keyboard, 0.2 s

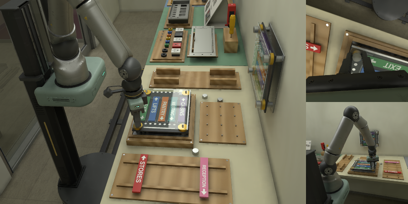R -109 710 863, 1 100 0, -25 0 97, 24. Base. Camera 786, -4 59 81, 100 7 0

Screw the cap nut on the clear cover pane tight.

> e4 x24
